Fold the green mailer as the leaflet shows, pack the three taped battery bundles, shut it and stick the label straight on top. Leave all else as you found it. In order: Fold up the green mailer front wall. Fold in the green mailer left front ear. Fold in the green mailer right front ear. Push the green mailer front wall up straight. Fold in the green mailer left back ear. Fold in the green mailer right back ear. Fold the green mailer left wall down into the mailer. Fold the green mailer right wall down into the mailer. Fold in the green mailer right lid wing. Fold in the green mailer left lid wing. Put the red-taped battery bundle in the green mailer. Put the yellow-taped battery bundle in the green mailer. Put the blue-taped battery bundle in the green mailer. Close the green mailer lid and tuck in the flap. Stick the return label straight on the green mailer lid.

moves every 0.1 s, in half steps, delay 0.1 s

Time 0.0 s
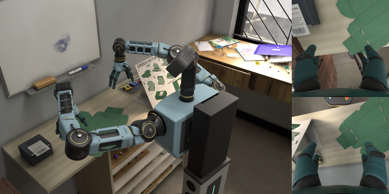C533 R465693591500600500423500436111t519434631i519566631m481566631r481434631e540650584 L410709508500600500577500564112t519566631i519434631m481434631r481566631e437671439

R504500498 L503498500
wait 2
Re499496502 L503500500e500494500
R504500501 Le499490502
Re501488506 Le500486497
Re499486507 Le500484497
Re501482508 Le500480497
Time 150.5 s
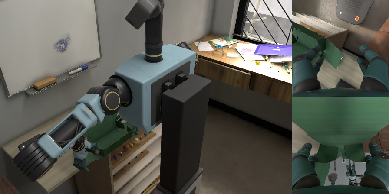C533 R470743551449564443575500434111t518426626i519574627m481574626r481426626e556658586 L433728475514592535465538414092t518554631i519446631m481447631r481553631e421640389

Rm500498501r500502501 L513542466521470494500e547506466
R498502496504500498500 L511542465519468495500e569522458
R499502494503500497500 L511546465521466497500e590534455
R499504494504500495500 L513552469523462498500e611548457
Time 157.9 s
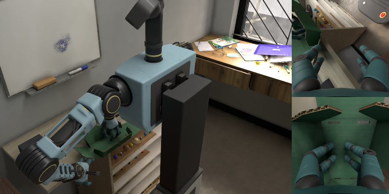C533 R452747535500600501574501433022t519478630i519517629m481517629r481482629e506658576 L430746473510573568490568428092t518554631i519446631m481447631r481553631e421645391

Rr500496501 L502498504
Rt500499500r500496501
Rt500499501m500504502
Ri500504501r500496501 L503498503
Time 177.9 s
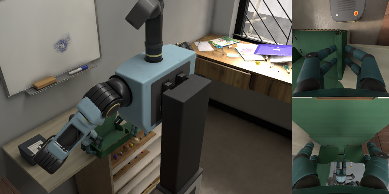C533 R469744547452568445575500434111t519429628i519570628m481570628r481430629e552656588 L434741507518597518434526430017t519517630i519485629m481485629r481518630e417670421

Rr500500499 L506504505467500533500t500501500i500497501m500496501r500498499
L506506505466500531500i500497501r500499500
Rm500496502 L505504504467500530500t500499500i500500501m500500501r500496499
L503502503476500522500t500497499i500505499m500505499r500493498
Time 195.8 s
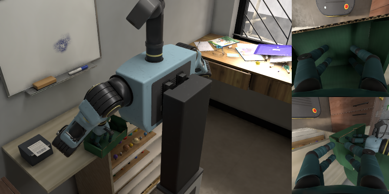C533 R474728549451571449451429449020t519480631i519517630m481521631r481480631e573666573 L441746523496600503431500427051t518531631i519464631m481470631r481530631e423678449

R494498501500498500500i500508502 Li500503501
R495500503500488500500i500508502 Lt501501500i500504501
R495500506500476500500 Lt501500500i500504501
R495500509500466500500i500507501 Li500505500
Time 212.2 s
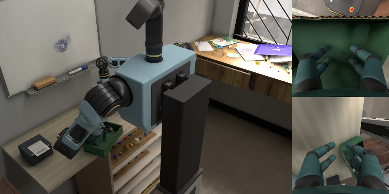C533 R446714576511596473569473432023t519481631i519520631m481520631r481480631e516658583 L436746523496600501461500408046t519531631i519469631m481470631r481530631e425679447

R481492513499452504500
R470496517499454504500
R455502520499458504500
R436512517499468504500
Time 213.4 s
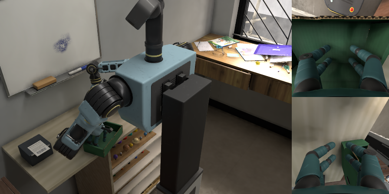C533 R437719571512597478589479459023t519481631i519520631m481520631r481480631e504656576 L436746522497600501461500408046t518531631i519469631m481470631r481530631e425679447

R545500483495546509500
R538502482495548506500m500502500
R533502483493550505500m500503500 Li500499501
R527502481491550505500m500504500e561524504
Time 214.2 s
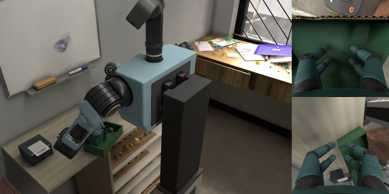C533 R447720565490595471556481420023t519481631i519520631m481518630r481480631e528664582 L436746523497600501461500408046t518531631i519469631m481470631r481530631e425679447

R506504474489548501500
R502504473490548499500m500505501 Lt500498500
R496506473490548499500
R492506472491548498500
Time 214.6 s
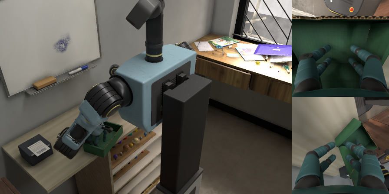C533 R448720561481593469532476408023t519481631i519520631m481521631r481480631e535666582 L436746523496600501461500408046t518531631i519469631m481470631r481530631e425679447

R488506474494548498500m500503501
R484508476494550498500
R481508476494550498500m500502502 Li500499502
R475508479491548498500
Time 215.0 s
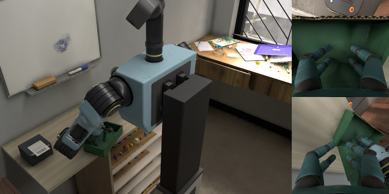C533 R447721557474592472506472404023t519481631i519520631m481521631r481480631e537669580 L436746523496600501461500408046t519531631i519469631m481470631r481530631e425679447

R471508478493548499500
R462510484496542502500
R452512489499534507500 Li500499501
R453510494501522508500 Lt500497500
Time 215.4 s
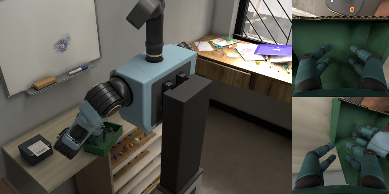C533 R442723554467591476481469407023t519481631i519520631m481521632r481480631e536672577 L436746523497600502461501408045t519531631i519470631m481470631r481530631e425679447

Rm500502500
R501502496502502501500 Lt500497501
R539496494499494494500
R561492496499484492500
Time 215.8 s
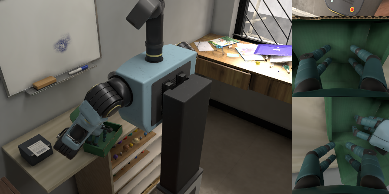C533 R438724554463590479476468408023t519481631i519520631m481520631r481480631e533674575 L435746523497600502461500408045t519531631i519469631m481470631r481530631e425679447

R560492503501472493500 Li500500501
R542492509503468497500
R523496506
Rm500499500 Lt500497500i500501500
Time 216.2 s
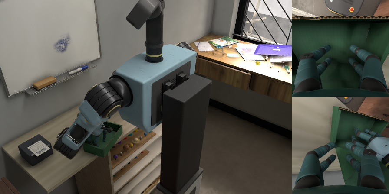C533 R446722554469592475487470406023t519481631i519520631m481522632r481480631e539672577 L435746523496600501461500408045t519530632i519469632m481470631r481530631e425679447

hold
hold
R500500500
hold
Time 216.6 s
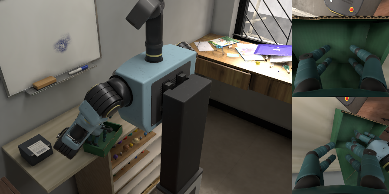C533 R447722554470592474490470405023t519481631i519520631m481521632r481480631e540671578 L435746522496600501461500408045t519530631i519468631m481470631r481530631e425679447

hold
Rm500500499 Lt499498499i500502500
R500500500
Rm500499499 Li500503501
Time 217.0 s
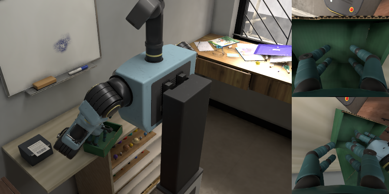C533 R447722554470592474490470405023t519481631i519520631m481520631r481480631e540671578 L435746523496600501461500408046t519530631i519469631m481470631r481530631e425679447

hold
R500500500
hold
Rm500500501 Lt500498501
R502500501500498500500
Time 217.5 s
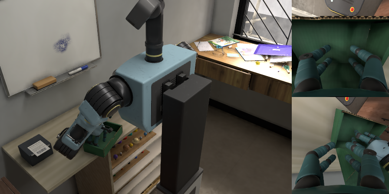C533 R447722554470592474490470405023t519481631i519520631m481520630r481480631e540671578 L435746523497600502461501408045t518531630i519469631m481470631r481530631e425679447

R506498508503486500500m500501501
R511494515504472501500
R516492521507462501500
R517488527506458502500 L501516496
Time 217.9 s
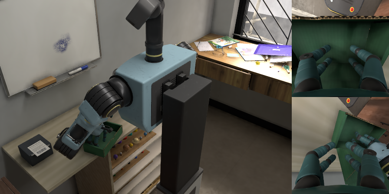C533 R448722556472592473499471404023t519481631i519520631m481520631r481480631e540670579 L435746523496600502461500408045t518531631i519469631m481470631r481530631e425679447

R517486533506456502500 Li500503501
R515484538506456502500 L501512496
R514484540506454502500 L501496496e493496499
R512484539506458502500 L501480496t500497500
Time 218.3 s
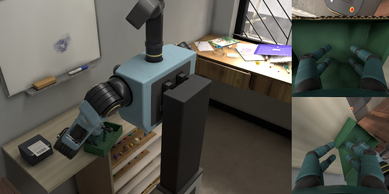C533 R451720561478593470523475406023t519481631i519520631m481520631r481480631e540667582 L436746523496600502461500408045t518531631i519470631m481470631r481530631e425679447

R509488526504470501500 L501478496
Lt500501500i500500499
R504496501 Li500498499
R501498498500498500500
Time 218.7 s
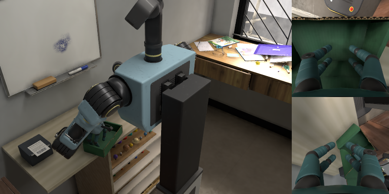C533 R453718566482593468538477411023t519481631i519520631m481520631r481480631e539664584 L435743522495600502461500408041t518529631i519472632m481470631r481530631e424678447

hold
Lt500501500
hold
hold
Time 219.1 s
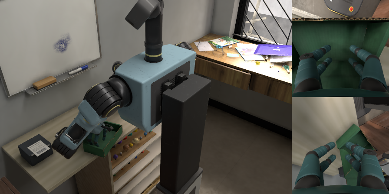C533 R452718566482593468539477411023t519481631i519520631m481520631r481480631e539664584 L435743522495600502461500408044t518530631i519470631m481470631r481530631e424678447

R503500497 L501498498
R504500495
hold
hold
hold
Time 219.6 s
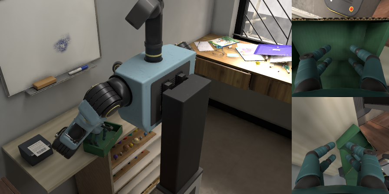C533 R453718566482593468539477411023t519481631i519520631m481520631r481480631e539664584 L435743522495600502461500408044t518530631i519470631m481470631r481530631e423678447

R509500492501514496500t500494500i500506500m500506500r500494500 L508468491t500495500i500506500m500505500r500494500
R517500486503530490500t500489500i500510500m500510500r500489500 L514436480504500498500i500510500r500490500e496500476
R524500481503542487500 L513414459508500494500t500495500i500505500m500505500r500494500e491496445
R526502478503546484500 L506416440515500489500t500494500i500505500m500505500r500496500
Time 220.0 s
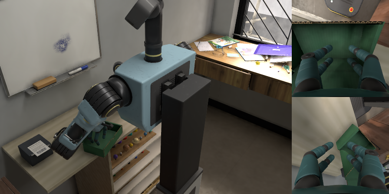C533 R454718565482594471529476407036t519474631i519526631m481526632r481474631e540664584 L437737521496600503461501408035t518526631i519475631m481474631r481524631e423678446

R526502478503546484500i500503500 L493426421518500484500t500494500i500503500m500505500r500497500
R525502479503546484500 L481438411520500483500m500505500
R525502479503546484500 L470450405518500484500t500495498i500508498m500508498r500492498
R525502479503546484500 L461460403517500488500t500499500i500501500m500501500r500500501
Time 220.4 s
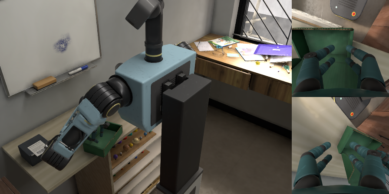C533 R458718562484596477502477403044t519470631i519530631m481530631r481469631e543665583 L436725509504599513462514409025t518520631i519479631m481479631r481521631e420675429

R525502479503546484500 L454468402516500490500m500501500r500500501
R523504475504544485500 L452472408514504493500m500498501r500502501
R506504458507534488500 L456478434511516496500
R487508434509522489500 L464484465508532499500
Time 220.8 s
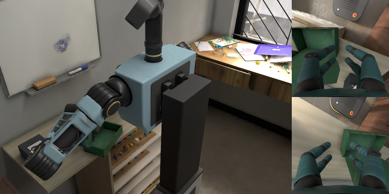C533 R462719558487598483475480405044t519470631i519530631m481530631r481469631e545666582 L428720494509597522462524411023t518520631i519480631m481480631r481520631e417662408

R471508419512514492500 L472490490504544501500
R465510414514512493500 L474492499503548503500
R462510414514510493500 L475492502503550503500
R458514416514510493500 L477492502503550503500
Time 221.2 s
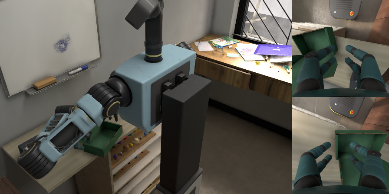C533 R458721546490599490465488407044t519470631i519530631m481530631r481469631e537671578 L423718492514596523442527423024t518520631i519480631m481480631r481520631e415654403

R451520425514506493500 L479490500505550504500
R443528434514504496500 L480490502506550502500
R440540447513502497500 L479490503506550502500
R442552460510500498500 L478492505504550501500
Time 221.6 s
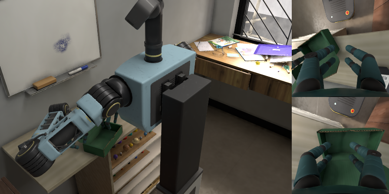C533 R449725534494600498461496408044t519470631i519530631m481530631r481469631e523675569 L419717492519596520422528444024t518520631i519480631m481480631r481520631e413654405

R451566477 L479492503503548503500
R464578493 L479492503505548504500
R475582505502500501500 L479490503505550504500
R482582509 L479490503505550504500
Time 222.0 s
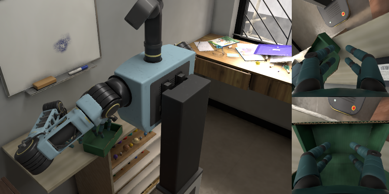C533 R441736530496600502461500408044t519470631i519530631m481530631r481469631e513676562 L415715492523596517409528468024t518520631i519480631m481480631r481520631e412654407

R489570507 L479490503505550504500
R493554505 L479492503503550503500
R500534503 L479492503505550504500
L479492503503550503500
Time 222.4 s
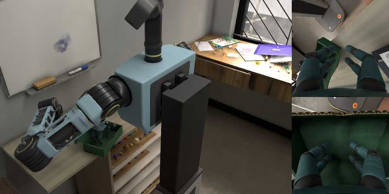C533 R438746531496600502461500408044t519469631i519529631m481530631r481469631e511678558 L411714493526596512404527496024t518520631i519480631m481480631r481520631e410654411

L476492504505548504500
L474492507503548503500
Ri500502501 L464496512503546503500
L454502521503542503500
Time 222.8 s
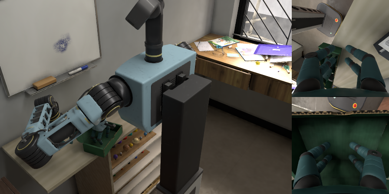C533 R438746531496600502461501408044t519469631i519529630m481530631r481469631e511677557 L407713493527596507406525523024t518520631i519480631m481480631r481520631e409655415

Rt499501501 L441516542503530503500
Ri500502502 L443530559
Rt499502501 L487536559
Ri500503502 L536534548
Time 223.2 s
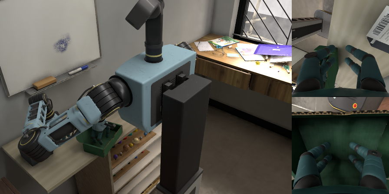C533 R438746531496600502461501408044t519469631i519529631m481530631r481469631e510677557 L398716500528596503411525539024t518520631i519480631m481480631r481520631e407658424

L566522521505494504500
L571510496508488506500
L561502480509474508500
L553498474510464506500
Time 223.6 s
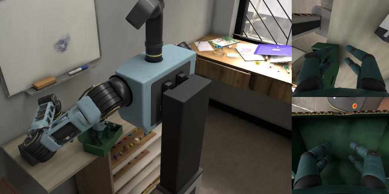C533 R438746531496600502461500408044t519470631i519530631m481530631r481469631e510677557 L407719503525597507409521536024t518520631i519480631m481480631r481520631e408661426

Ri500503501 L545500478510456503500
L541500482509452502500
L536500488507452501500
Ri500504501 L533500491508452499500
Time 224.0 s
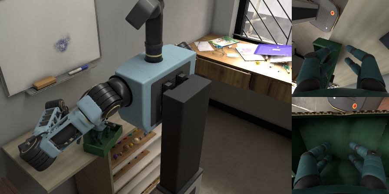C533 R438746531497600502461500408044t519469631i519530631m481530631r481469631e510677557 L414719500520596517402517514024t518520631i519480631m481483631r481520631e411659416

Rt499502500 L531502497510452498500m500496501
L530502502510452498500m500495501
L529502506508452496500
L529502509508452494500m500495501
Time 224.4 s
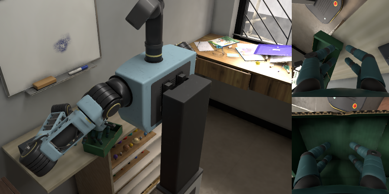C533 R438746531497600502461500408044t518469631i519530631m481530631r481469631e510677557 L419720499514595527402518487024t518520631i519480631m481482631r481520631e413658409

L527504512508452494500
Ri500505502 L523504516508452494500m500495501
L519504518506452492500
Rt500502500 L516504521505452494500
